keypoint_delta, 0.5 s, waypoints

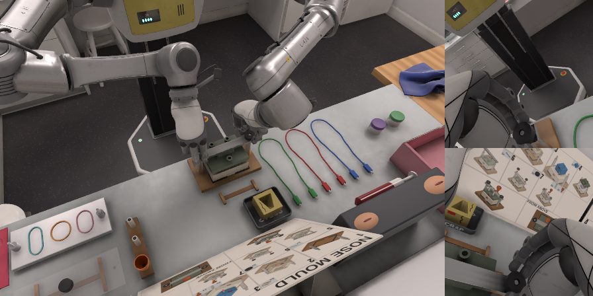R -53 603 426, 3 100 -1, 16 -1 -99, 26, tips 15 28 134, 26 71 136, 6 70 135, -11 46 60. L 81 603 489, 0 100 -1, 58 -1 -82, 26, tips 15 -29 134, 26 -70 135, 7 -71 135, -11 -47 60. Base. Camera 716, 1 81 59, 100 -1 0

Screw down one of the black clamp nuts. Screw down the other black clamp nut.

R499500497456501481542501532t499497501i500506500m500506500r500497509 L501500499528499544473499463t500503500i499494500m500495500r500503509 B500500500
